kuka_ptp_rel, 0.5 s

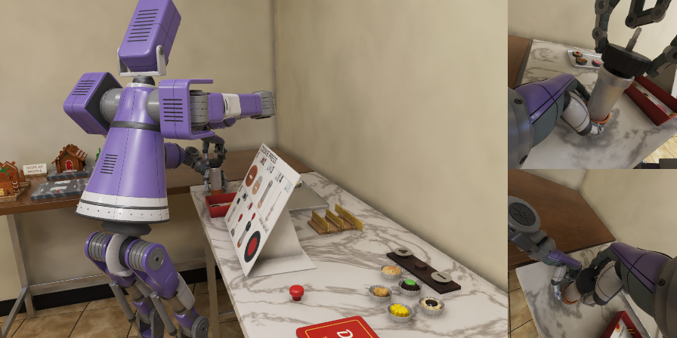R joints 104 20 -101 118 -132 97 -64, 428 1 140, 0 0 -100, 96 -27 0, 53, tips 15 13 124, 23 80 125, 6 81 126, -11 43 56. L joints 60 23 -54 61 107 -70 -28, 435 3 15, -63 -43 -65, -56 83 0, 33, tips 15 -14 124, 15 -78 125, 6 -45 65, -10 -43 57. Torso joints 491. Base. Camera -989 -925 559, 85 45 -26, 45 -89 -4

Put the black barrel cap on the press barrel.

R: PTP_REL {A1 1.12, A2 -7.71, A3 -2.95, A4 -8.61, A5 9.31, A6 7.13, A7 20.25}
R: GRIP(37.9)
R: SET_thumb({thumb_x 0.0, thumb_y 1.0, thumb_z -0.1})
L: PTP_REL {A1 0.11, A2 0.09, A3 0.03, A4 0.16, A5 0.02, A6 -0.03, A7 0.10}
L: GRIP(17.1)
L: SET_thumb({thumb_x -1.5, thumb_y 13.7, thumb_z 6.0})
L: SET_index({index_x -2.0, index_y -11.8, index_z 5.5})
L: SET_middle({middle_x 0.0, middle_y -0.7, middle_z -1.2})
L: SET_ring({ring_x 0.0, ring_y -0.8, ring_z -2.6})
